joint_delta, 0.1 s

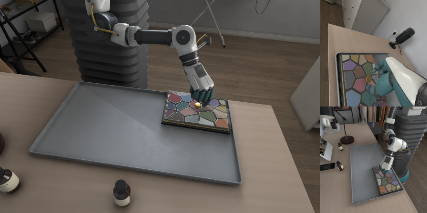R joints 4 15 92 -11 -68 45, 452 -388 76, 0 0 -100, 75 -66 0, 25, tips 15 20 124, 15 75 125, 7 44 71, -10 40 63, -21 39 57. Torso joints 429. Base. Camera 394 -935 544, -11 71 -70, 98 20 5

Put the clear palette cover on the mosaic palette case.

R485524589526425493513t500491500i500508500m500500503r500500502l500500502 B500500500
